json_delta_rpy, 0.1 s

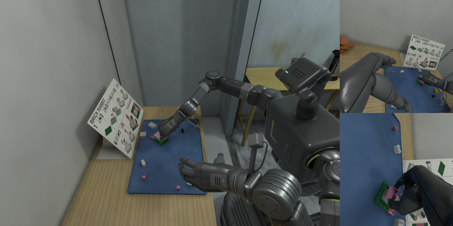R 610 -218 56, 33 -38 -87, 76 65 0, 15, tips 15 25 124, 15 66 125, 7 45 63, -10 42 56, -22 42 51. L 501 166 336, 0 -84 -54, -100 -3 4, 96, tips 15 12 123, 21 -106 124, 4 -106 125, -13 -107 122, -28 -104 102. Camera 597 504 789, -3 -78 -62, -99 8 -6

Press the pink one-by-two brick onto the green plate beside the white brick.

{"right": {"position": {"x": 0.5, "y": 1.2, "z": -2.2}, "rotation": {"roll": 0.1, "pitch": -0.1, "yaw": -0.2}, "grip": 0.00}}
